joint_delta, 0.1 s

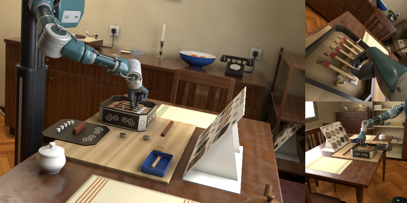R joints 57 36 -82 81 101 -53 -67, 502 -30 847, 1 3 -100, -13 99 3, 3, tips 15 37 124, 24 55 125, 7 55 126, -10 43 56, -22 41 51. Torso joints 787. Base. Camera 1114 -1374 1321, -35 89 -28, 91 40 13

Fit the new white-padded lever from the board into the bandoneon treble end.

R499498500497499501499497t500499500i500501500m500501500r500499500l501499501 B500500500
